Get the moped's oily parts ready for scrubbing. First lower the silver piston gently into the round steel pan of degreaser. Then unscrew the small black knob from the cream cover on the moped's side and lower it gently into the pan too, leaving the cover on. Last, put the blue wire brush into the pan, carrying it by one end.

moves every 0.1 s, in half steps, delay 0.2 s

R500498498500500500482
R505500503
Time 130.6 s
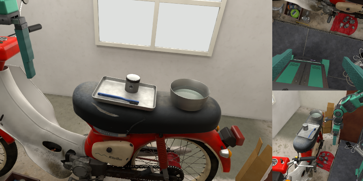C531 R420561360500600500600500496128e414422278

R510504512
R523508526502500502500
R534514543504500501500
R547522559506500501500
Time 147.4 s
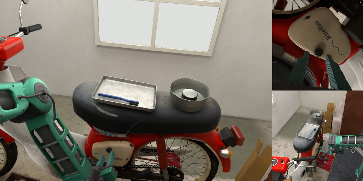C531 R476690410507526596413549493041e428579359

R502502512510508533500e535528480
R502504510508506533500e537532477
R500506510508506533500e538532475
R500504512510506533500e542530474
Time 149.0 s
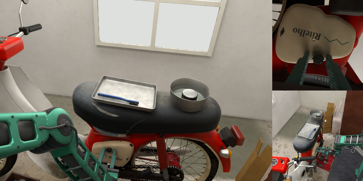C531 R477694420507509599401491508041e446594346

hold
hold
hold
hold
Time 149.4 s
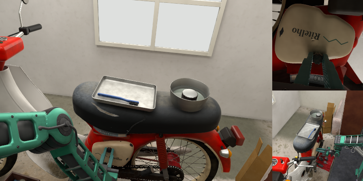C531 R477694420507509599401491508024e445594346

hold
hold
R502498498496496454500
R502498498494492408500
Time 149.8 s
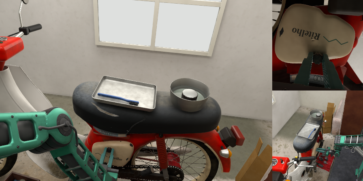C531 R477694420507509599401491508024e445594346

R502498498491492390500
R502498498491492390500
R502498498491490392500
R502498498491492390500
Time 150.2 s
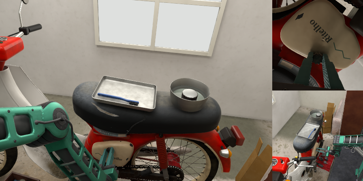C531 R477694420508509599410544503024e442592349

R502498498491492390500
R502500498491492390500
R502500498491492392500
R500500498491492390500
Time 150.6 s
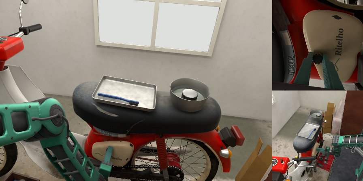C531 R477693420509508599481598494024e439590351

R500500498491492392500
R502500498489492394500
R502502498491492392500
R502502498491492392500e484540480
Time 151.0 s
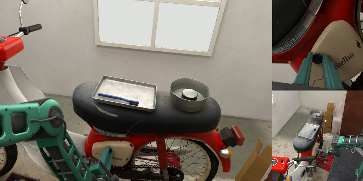C531 R477693420509507599559580489024e438590352

R502502498491494392500e484540478
R502502498491494394500e487532484
R502502498491494394500e490522488
R502502498491494392500e492518489
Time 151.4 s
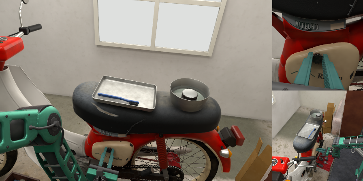C531 R477693420508506600599510492024e436594350

R504502497491494394500e492518491
R504502497491494392500e492518489
R504502497493494390500e492518489
R504502497493494390500e492518489
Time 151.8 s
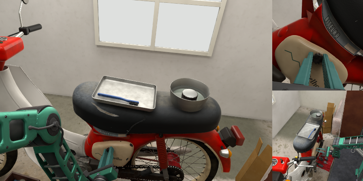C531 R476693420507506600576435499024e436594349

R504500497491494394500e492518489
R504500497493492390500e492520489
R504500497493492390500e492520489
R504500499493492390500e492518489
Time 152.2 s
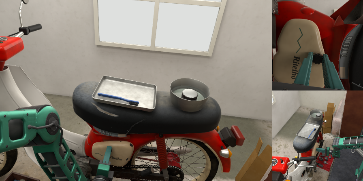C531 R476693420506507600504400507024e435594350

R504500499493492394500e492520489
R504500499493492394500e492520489
R504498499493492390500e490520490
R504498499493492390500e490520490
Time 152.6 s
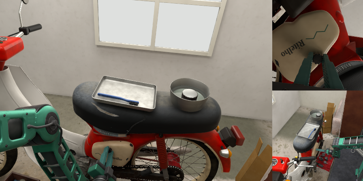C531 R476693420506508599430430510024e435594350

R504498499493492392500e490520490
R504498499492492398514e490520490
R502498500495494438500e490520490
hold
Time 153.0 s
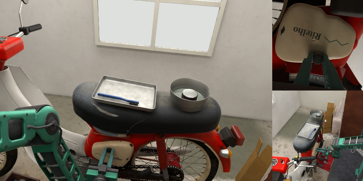C531 R477694420507509599400505507024e435594350

R502498500500500498500
hold
hold
R498496498504504546500
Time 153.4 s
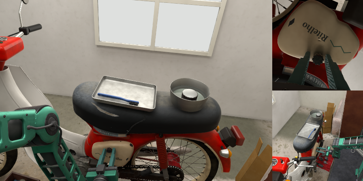C531 R477694420507509599403523505038e435594350

R498496498508508592500
R500496498509508608500
R500498498507508608500
R500496498507508608500
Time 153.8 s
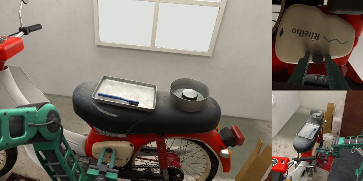C531 R477694420507508599403479509038e436592351

R500496498509508608500
R500498498509508606500
R500496498509508608500
R500496498509508608500
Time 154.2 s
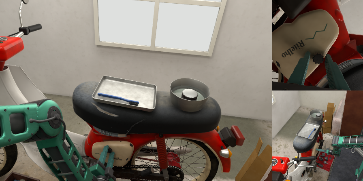C531 R477694420507508599450414510038e437591351

R502496500507508608500
R500498500507506608500
R500496500509506610500e526526477
R500498498509508608500e534528472
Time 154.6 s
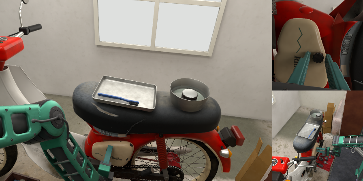C531 R477693420507507599529404505038e439591351

R500496498509508606500
R499496496509506606500
R498496498509506608500e523516482
R500498498509508608500e516510487
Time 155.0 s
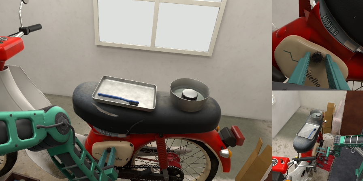C531 R477693420509506599590456495038e444594348

R498498498509508608500e518508487
R499498496509508610500e520510486
R498496498509508610500e518510487
R500496498509508608500e520508486
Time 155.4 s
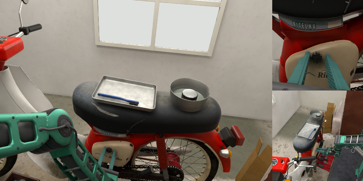C531 R477694420509507599593535489038e446595346

R500496498509508608500e520510486
R499498496509508610500e520510486
R497498496509506608500e518510487
R497498496509506610500e518510487
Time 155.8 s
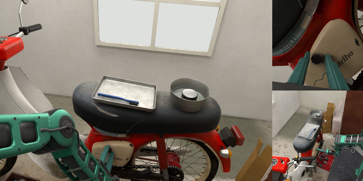C531 R477694420510508599536592489038e447594346

R497498496509508608500e516508487
R497496496509508606500e514506489
R498496498509508608500e512506490
R498498498507508610500e512506490
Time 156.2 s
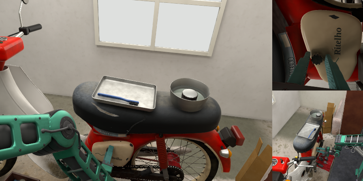C531 R477694420509509599457590496038e448595345

R497498496507508610500e510508490
R499496496509508608500e507508493
R497496496508508602500e507508493
R497496496505506564500e511506492
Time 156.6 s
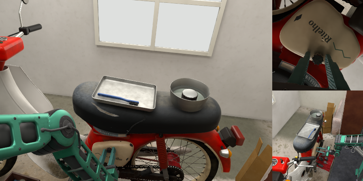C531 R477694420507509599405530504038e447595345

Re512506490
R500498498501500504500
R500498498500500500462
hold
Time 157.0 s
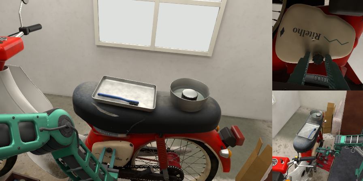C531 R477694420507509599401492508038e446595346

hold
hold
hold
hold
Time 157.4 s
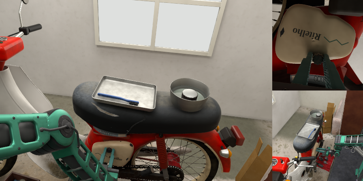C531 R477694420507509599401492507024e447595346

hold
hold
R502496498496498456500
R504496497494494410500
R502496498493492394500
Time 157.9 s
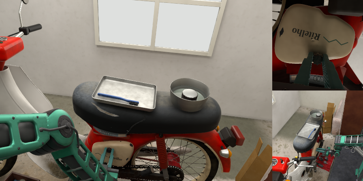C531 R477694420507509599400496507023e446595346

R502496498491492390500
R502496498493492390500
R500498498493492390500
R500498498491492392500
